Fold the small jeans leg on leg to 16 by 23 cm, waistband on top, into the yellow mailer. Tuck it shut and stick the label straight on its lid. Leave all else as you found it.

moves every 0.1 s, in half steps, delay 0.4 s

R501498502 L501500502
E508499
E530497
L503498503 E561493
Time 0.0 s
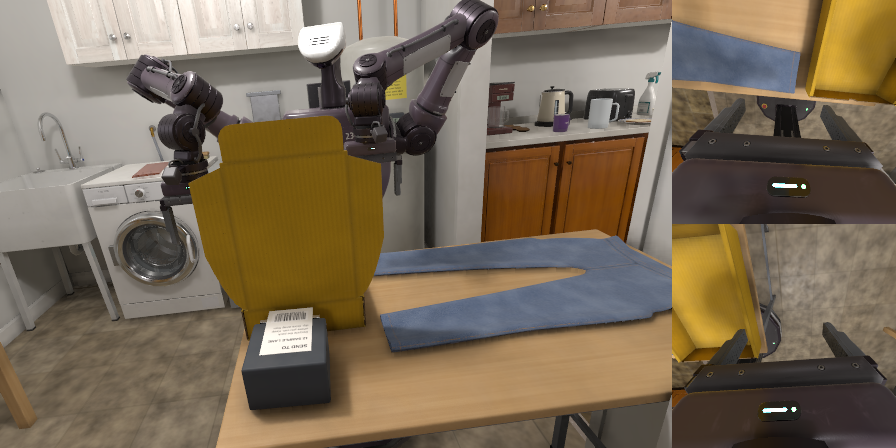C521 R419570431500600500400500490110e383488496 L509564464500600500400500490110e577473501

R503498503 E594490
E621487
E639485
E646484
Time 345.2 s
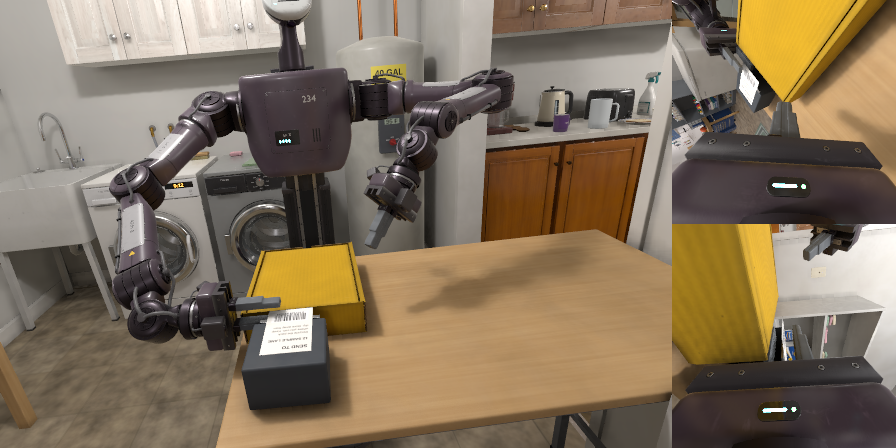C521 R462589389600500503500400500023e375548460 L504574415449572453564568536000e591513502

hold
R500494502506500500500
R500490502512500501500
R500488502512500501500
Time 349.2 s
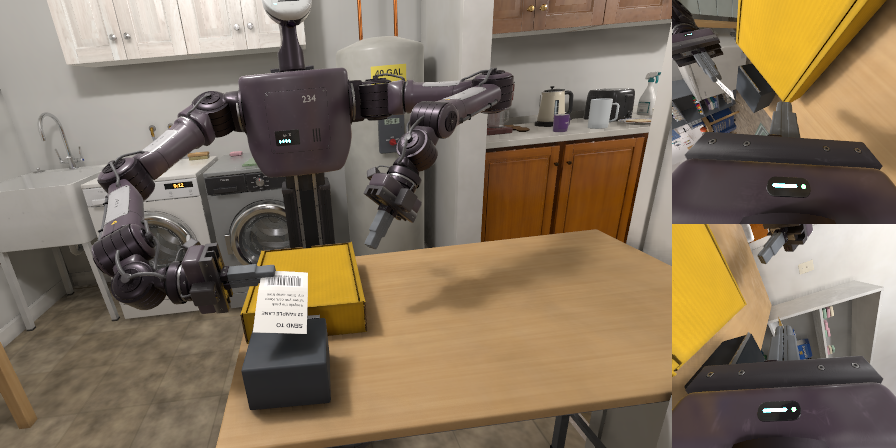C521 R463570387600500504500402479000e370542461 L504574415449572453564568536000e591513502

R493500568494498499500 L474506504507516489500
R492502566492498498500 L474506504507516489500
R495502563492500500500 L476506504507516489500
R497504561494500500500 L478506505507514489500
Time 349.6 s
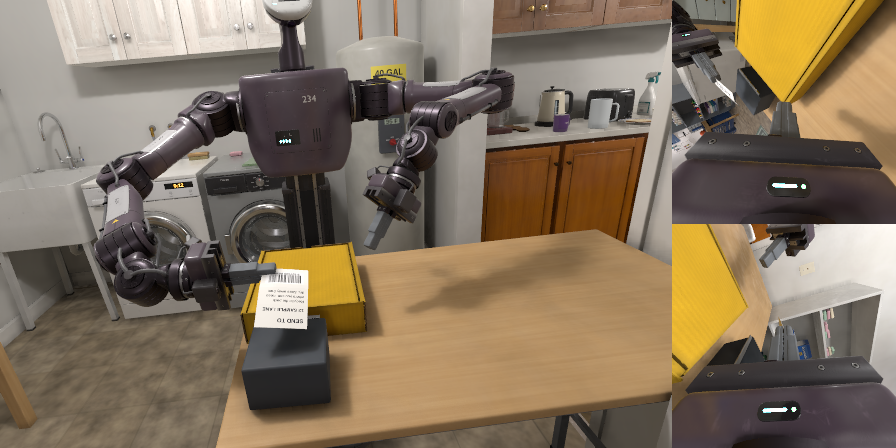C521 R462570391600500504501402481000e368542462 L503575416449574456566566534000e590513501

R498504559494498500500 L478506505506514491500
R496506557494498500500 L478506505506516491500
R497506555494500499500 L478506505507516489500
R497508555496500499500 L478506505507514489500
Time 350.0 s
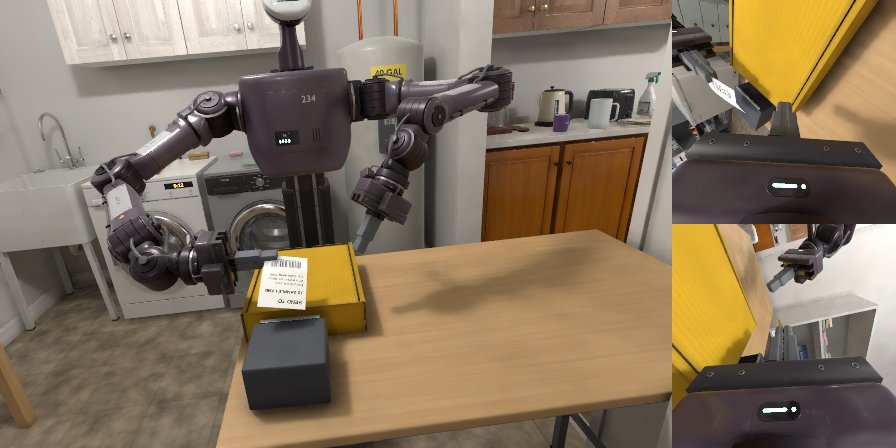C521 R461570404600500504501401486000e358544472 L497577416450580467575559529000e586511492

R497510553 L478506505507514489500
R500512551496498499500 L478506505507516489500
R500516549 L478506505509516490500
R499518547498500500500 L478506505509516490500
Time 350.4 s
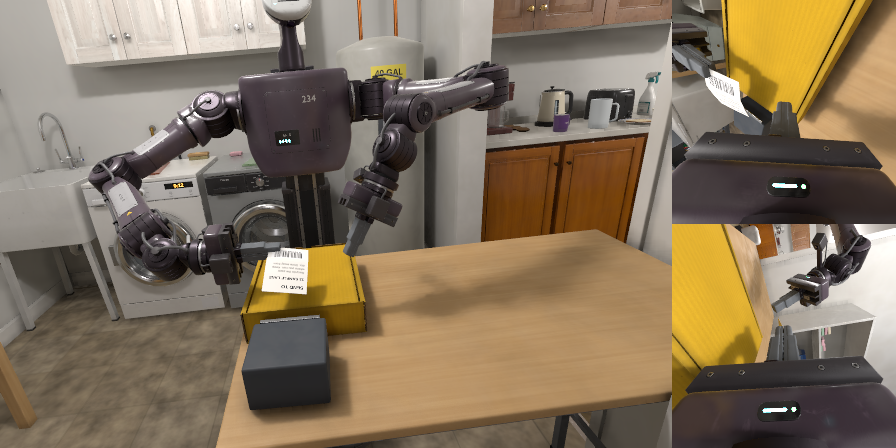C521 R461572417600500505501400490000e352544480 L492578417453585477583552523000e580509484

R501518548498500500500 L480506505507516489500
R501520546496500501500 L480506505506514491500
R501522544 L480506505506514491500
R501522539498500500500 L481504503506514491500
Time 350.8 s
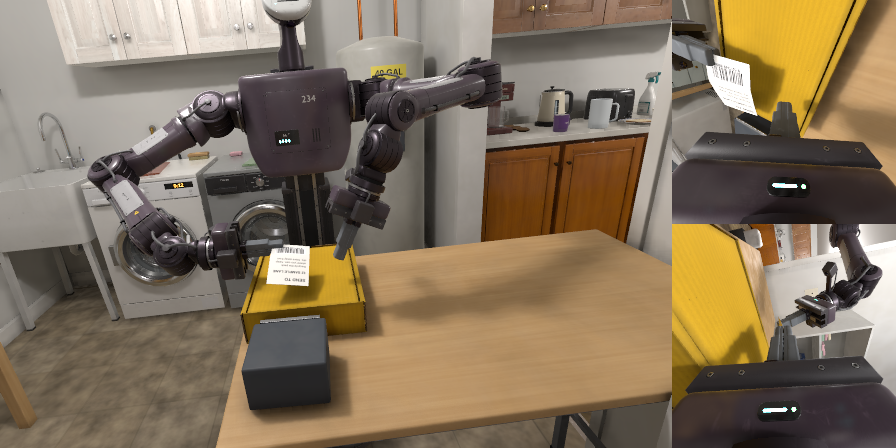C521 R460575427600500505500400492000e348543485 L487580417458590487589544515000e573507476

R502514525 L489502503504510493500
hold
hold
hold
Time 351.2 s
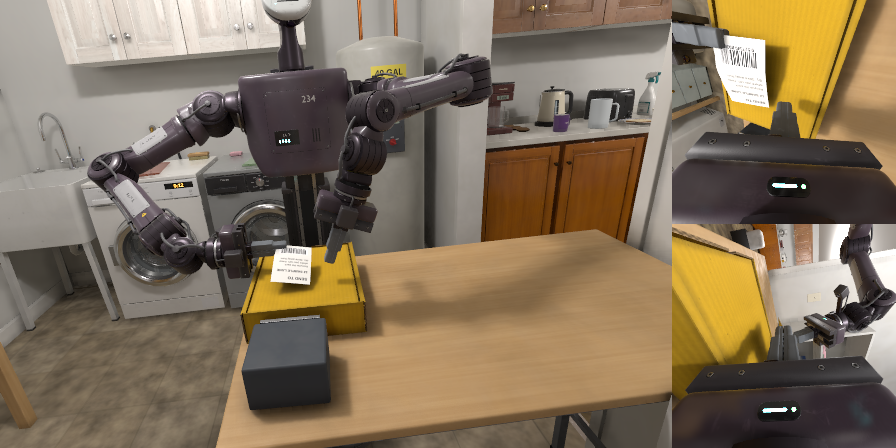C521 R460580437600500505501400494000e346542490 L482582418464593497593537507000e565505469

R501498502
hold
R501498502
L501496502
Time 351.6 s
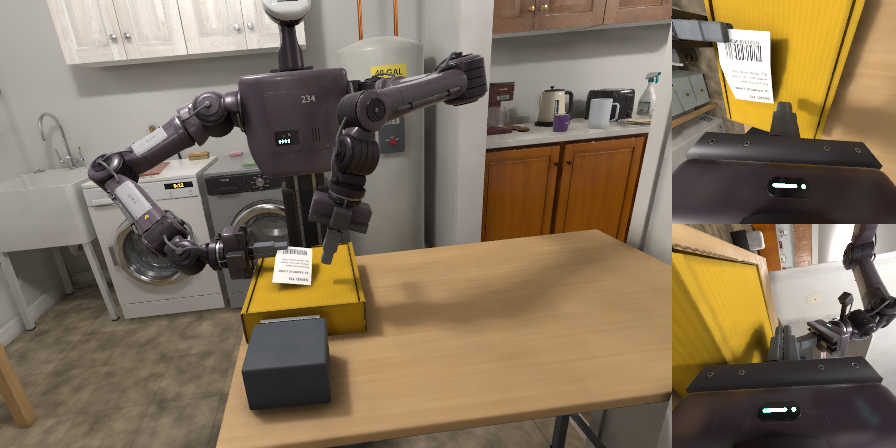C521 R460582439600500505500400495000e345542491 L481582418466594499594534505000e561504467

hold
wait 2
R502504500
R502508500
R501508502
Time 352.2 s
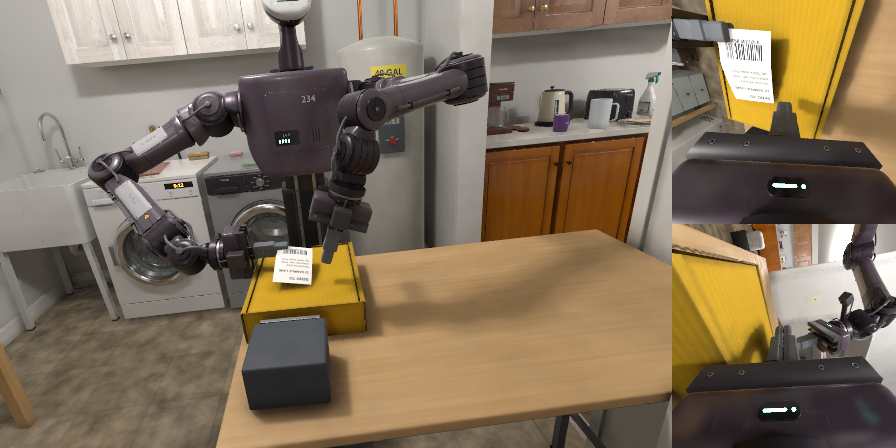C521 R460582439600500505500400495000e345542491 L481581418466594499594534505000e561503467

R501506502502500500500
R501504502508500502500
R500502502514500501500
R500502500516500500500
R500502500516500500500
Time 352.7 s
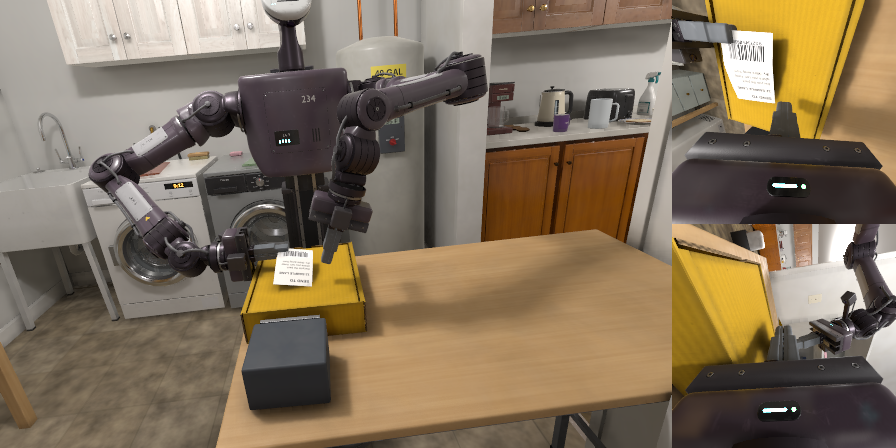C521 R460583438600500505500400494000e346543491 L481581418466594499594534505000e561503467

R500502502516500502500
R500500502516500502500
R498500500516500502500
R498500500516500502500
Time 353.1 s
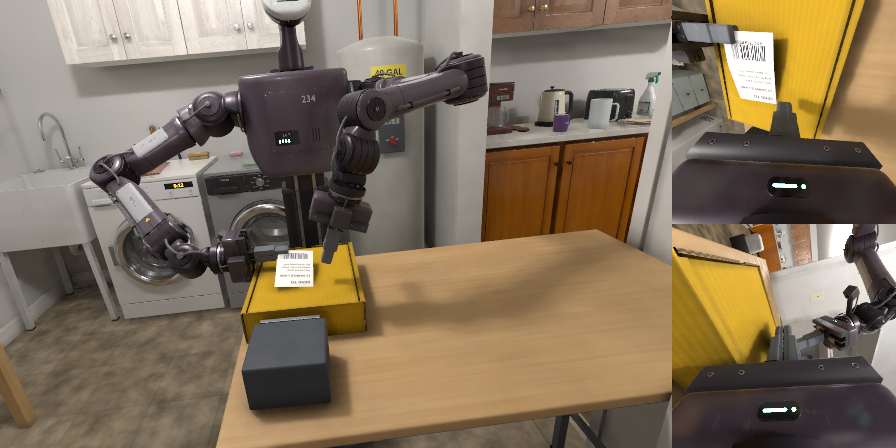C521 R460584438600500505501401485000e346544491 L481581418466594499594534505000e561503467

R498498500516500500500
R498498501516500500500
hold
hold
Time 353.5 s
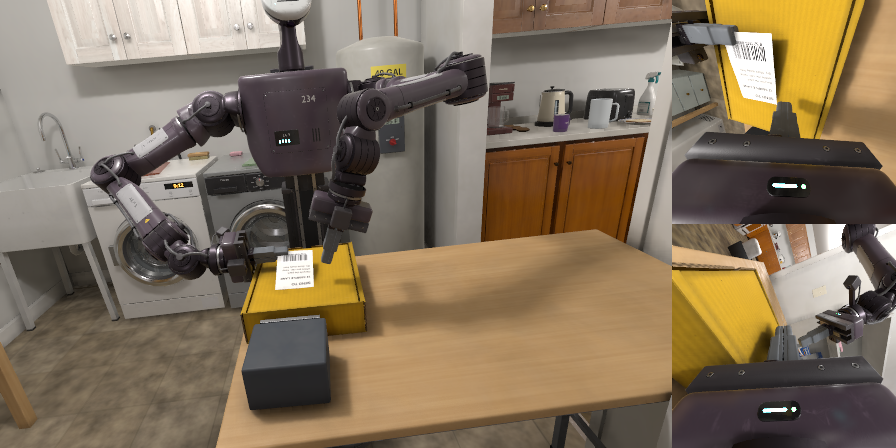C521 R460585438600500505502404473000e346544491 L481581418466594499594534505000e561504467

hold
R501500502502500500500 L480502499e482496489
R501500502504502501500 L460504494
R500502502504502501500 L454504493
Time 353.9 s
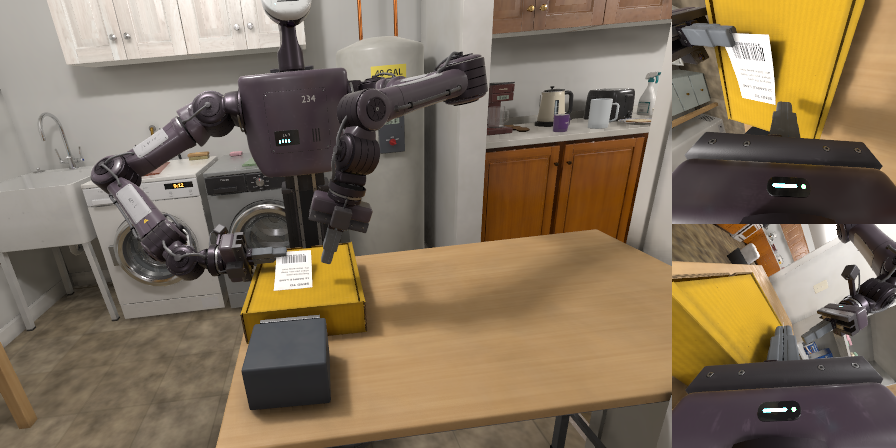C521 R459585438600500505502407463000e346545491 L481581418466594499594534505000e561504467

R500502500504500501500 L458506494
R501502502504500499500 L464508495
R503500503504500499500 L467510498498498501500
R503500503506500501500 L471512499
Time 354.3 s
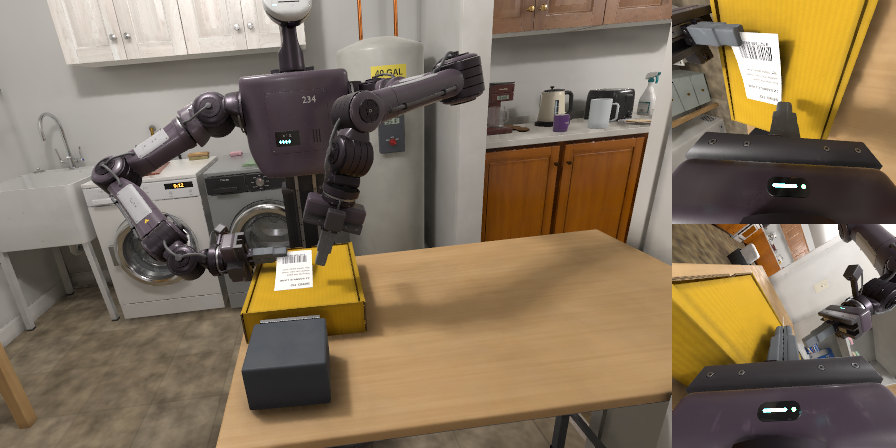C521 R459585438600500505502408461000e346545492 L477582417466594499594534505000e558503465

R501500502 L473514500
R501502502504502501500 L477518501
R501502502504502499500 L481518501
L492510500500500500500
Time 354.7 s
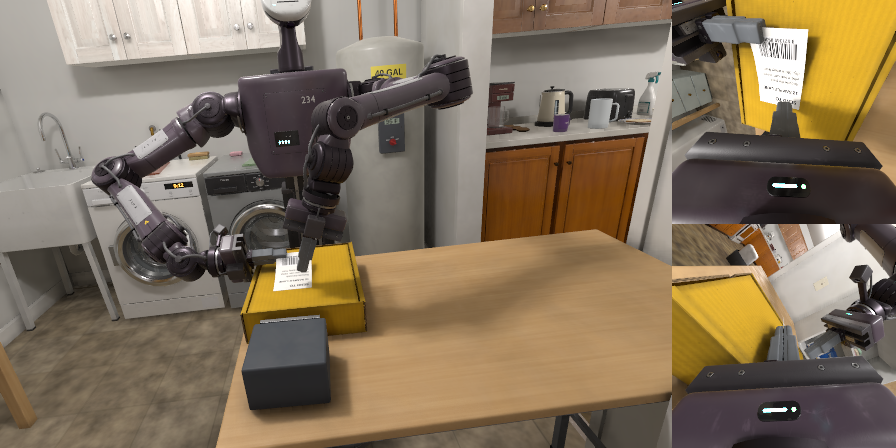C521 R459585438600500505502409458000e346545492 L468584416466594498594535505000e551505461

hold
hold
hold
L501500502
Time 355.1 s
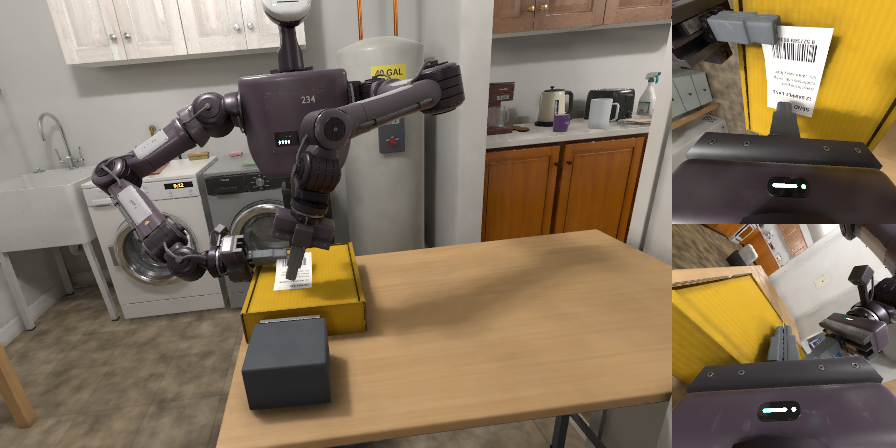C521 R459586438600500504502411455000e346546492 L463588415465594498594535505000e547507459

L501502502
L501506502
L501508502
L501508502
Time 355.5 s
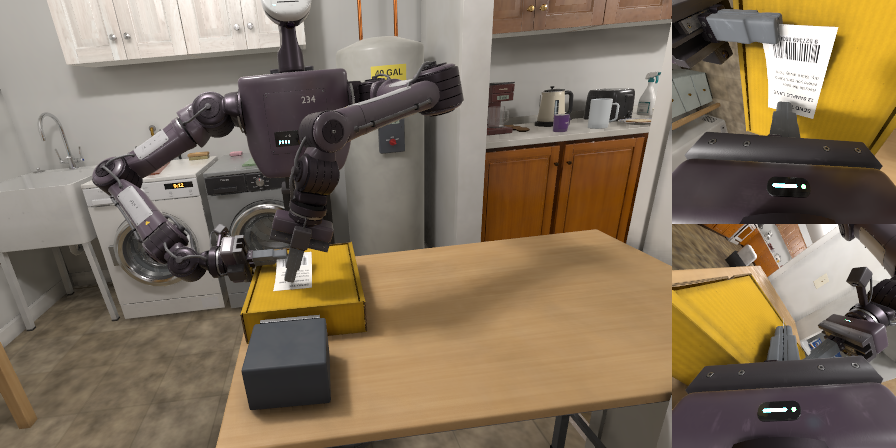C521 R459586438600500504501411455000e346546492 L463589415465594498594535505000e546507459

L501506502
L501504502
L501504502
L501504502
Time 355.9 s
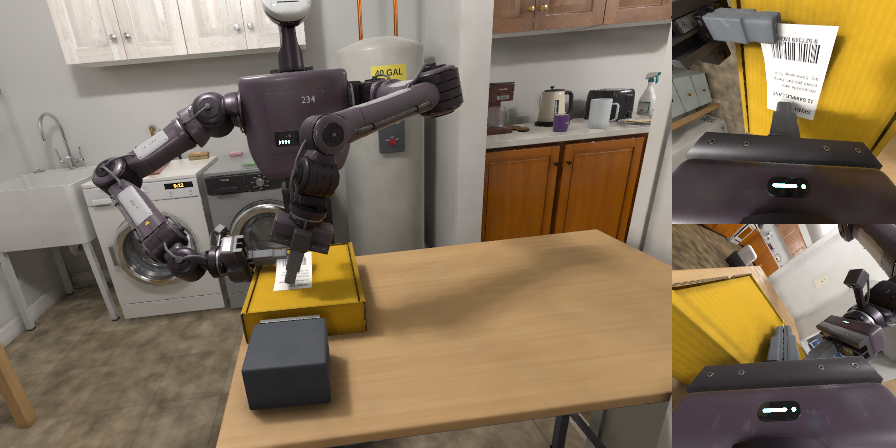C521 R459586438600500504501411455000e346546492 L463590415465594498594535505000e546508459

L501504502
L501506502
hold
L501498502
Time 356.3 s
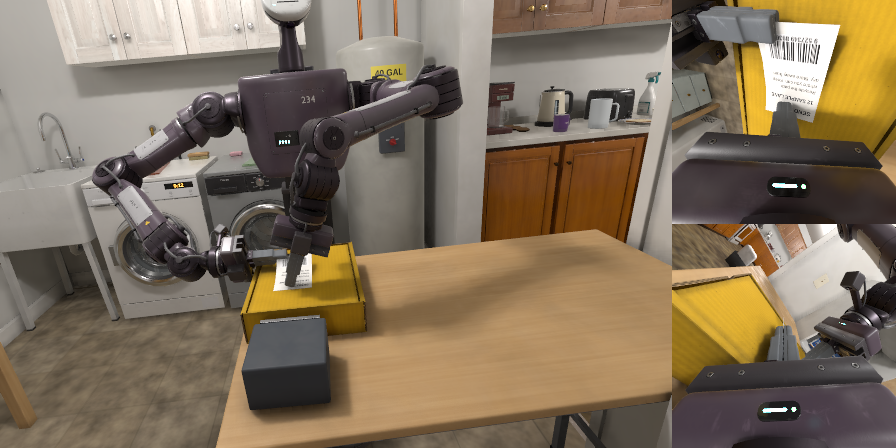C521 R459586438600500504501411455000e346546492 L462591415465594498594535505000e546509459

hold
hold
hold
hold
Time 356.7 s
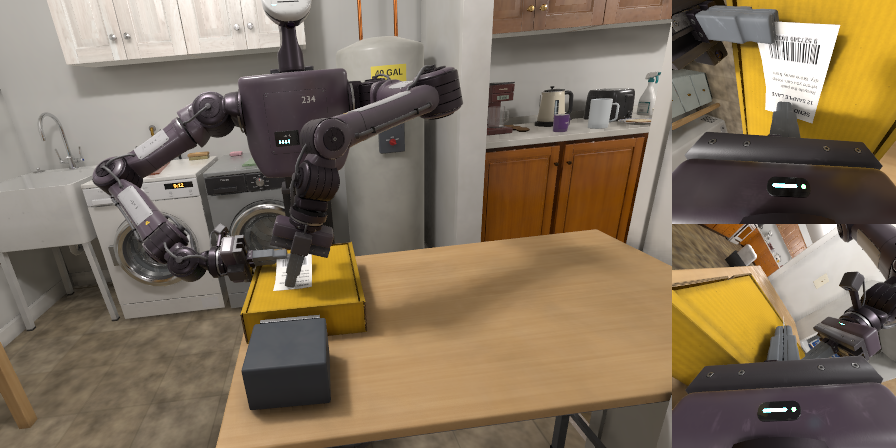C521 R459586438600500504501411455000e346546492 L462591415465594498594535505000e546509459

hold
L501500502
L501502502
L500504502
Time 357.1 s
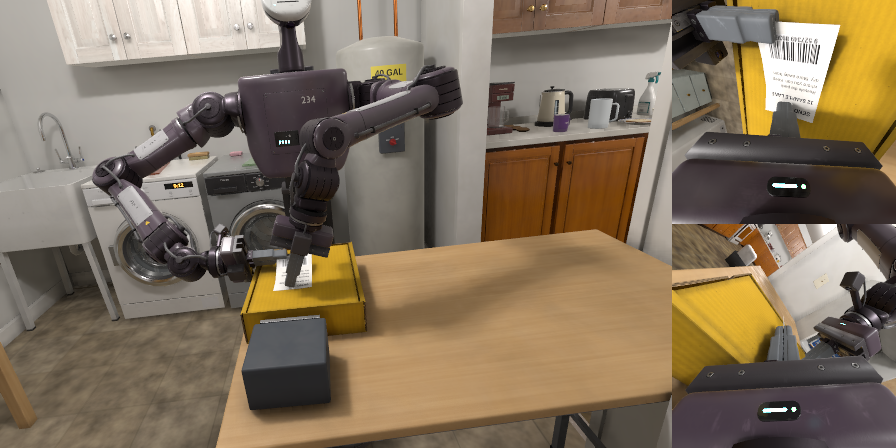C521 R459586438600500504501411455000e346546492 L462591415466594498594535505000e546509459

L500506502
hold
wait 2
L501504502
hold
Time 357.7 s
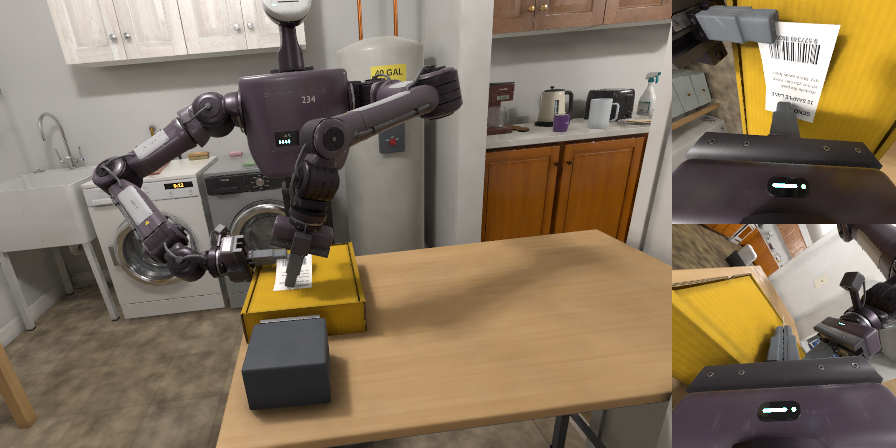C521 R459586438600500504501411455000e346546492 L462591415465594498594535505000e545509459

hold
R502496500500500500514
R502494500
R500492498
hold
R502496500
R500498500 L500506502
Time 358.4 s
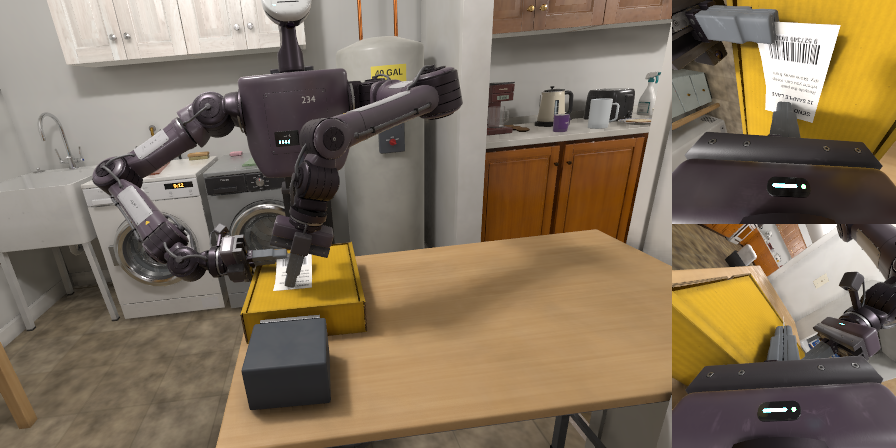C521 R459585438600500503501411455000e346546492 L462591415465594498594535505000e546509459

R496498501
R489498501 L500504502
R481498501
R477500500
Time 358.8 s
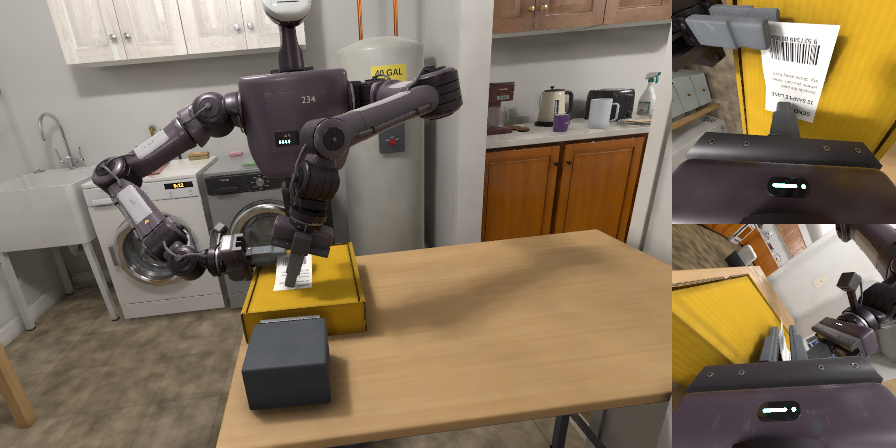C521 R459585437600500504501411455014e346546492 L462591415465594498594535505000e546509459

R477500501 L501506502
R475498500
R475498500
R479500501
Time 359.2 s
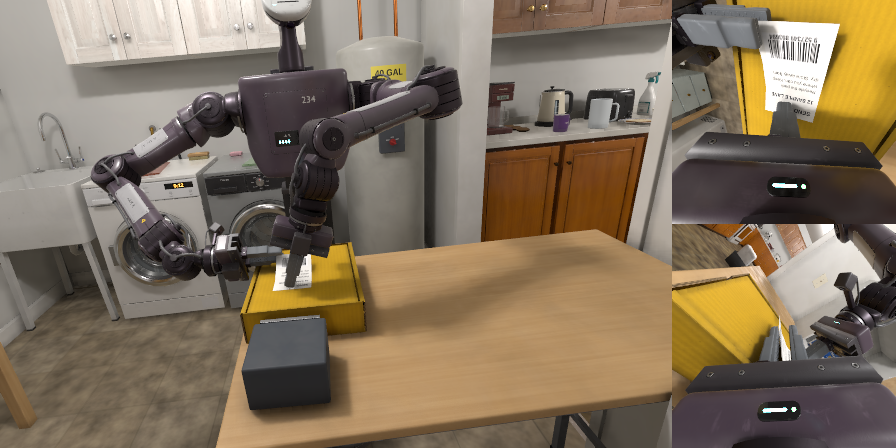C521 R456584437600500503501411455014e345544493 L462591415465594498594535505000e545509459

R489500501
hold
hold
hold
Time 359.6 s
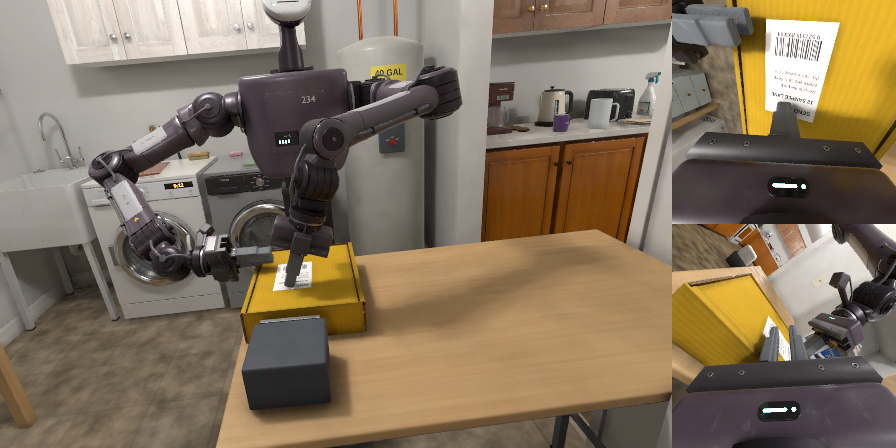C521 R451584437600500503501411455014e343542494 L462591415465594498594535505000e545509459

hold
hold
R502500500
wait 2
R496500507490498508500
R491502510479496517500
R491502512474494520500
R491502512475494518500
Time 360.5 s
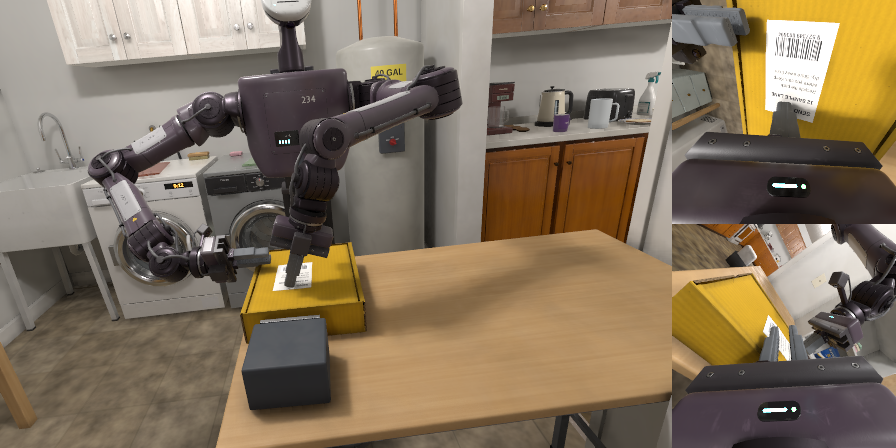C521 R450585437600500504501411455014e343541495 L462591415465594498594535505000e545509459

R489502512475494518500
R489502512475494518500
R489504512475494518500
R489502512475494518500
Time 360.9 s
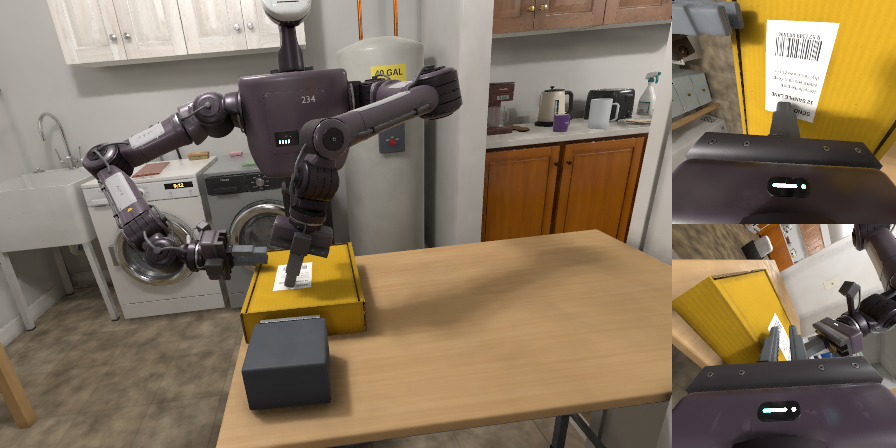C521 R448585439599512506513406469014e341537495 L462591415465594498594535505000e545509459

R489502512477494519500
R489502510477494519500
R494500507485496511500
hold
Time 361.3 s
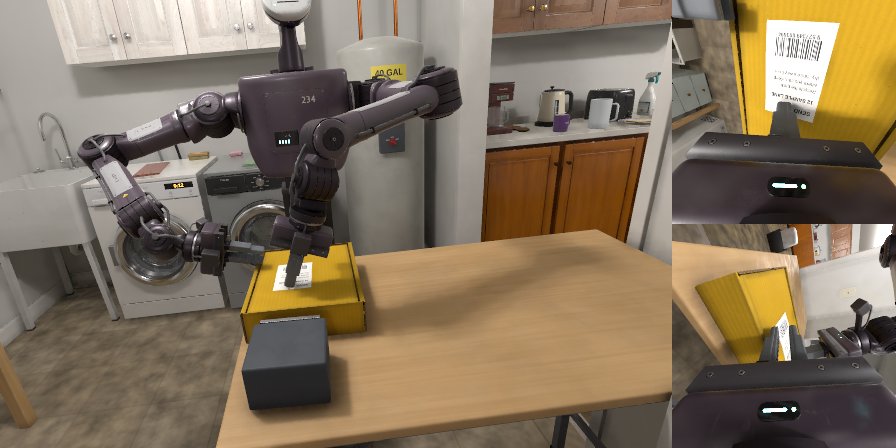C521 R445586441596527506527405489014e339531496 L462591415465594498594535505000e545509459

R501500502
hold
hold
R502502500
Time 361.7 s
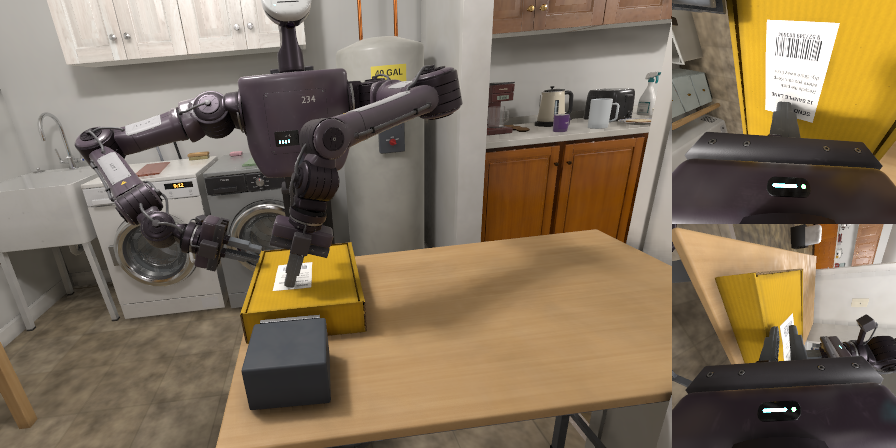C521 R443587442593537505537407502014e338526497 L462591415465594498594535505000e545509459

R502506500
R501508502
R501506502
R502504500
R502504500
R502506500
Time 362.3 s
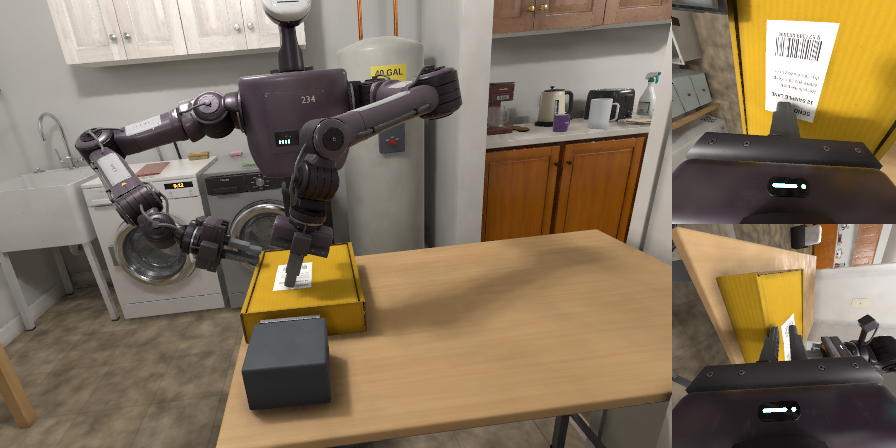C521 R443587442593537505537407502014e338527497 L462591415465594498594535505000e545509459

R502506500
R500508500
R500510500
R500512500
